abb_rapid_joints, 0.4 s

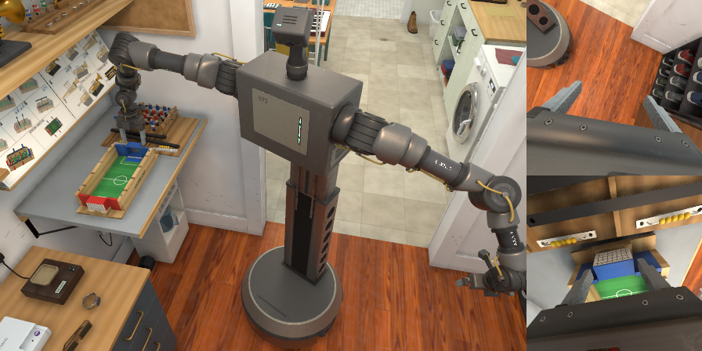R joints 117 57 127 85 44 16 97, 254 -725 1035, 19 10 -98, -48 88 -1, 80. L joints -56 66 14 59 -69 -1 -100, -67 709 903, -41 -17 -90, -54 84 9, 110. Torso joints 941. Base. Camera 893 562 2074, -55 -46 -70, -63 78 -2
T_ROB_R: MoveAbsJ [116.5,57.4,126.6,85.5,43.9,16.2,96.9], vmax, fine, tool0;
T_ROB_R: g_MoveTo 79.5;
T_ROB_L: MoveAbsJ [-55.9,65.8,13.9,59.5,-69.2,-0.8,-99.5], vmax, fine, tool0;
T_ROB_L: g_MoveTo 110.0;
Set_torso [940.9];
Set_base [0.0,0.0,0.0];

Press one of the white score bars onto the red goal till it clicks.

T_ROB_R: MoveAbsJ [119.5,49.9,116.0,97.8,48.7,6.9,80.0], vmax, fine, tool0;
T_ROB_R: g_MoveTo 22.7;
T_ROB_L: MoveAbsJ [-56.2,65.7,14.3,59.8,-69.2,-0.9,-99.3], vmax, fine, tool0;
